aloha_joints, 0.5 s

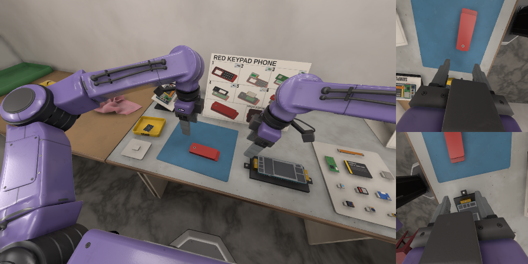R joints 152 33 43 114 -19 -73 -10, 431 -105 129, 3 20 -98, 99 -17 0, 60. L joints 114 37 86 101 -29 -119 5, 468 110 147, 0 0 -100, -99 16 0, 56. Torso joints 590. Base. Head 11 48. Camera 127 15 504, 65 13 -75, 19 -98 0
[1.988, 0.645, 1.506, 1.756, -0.502, -2.084, 0.095, 0.59, 2.651, 0.580, 0.756, 1.994, -0.328, -1.270, -0.181, 0.64, 0.590, 0.000, 0.000, 0.000, 0.191, 0.841]

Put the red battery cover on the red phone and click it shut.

done
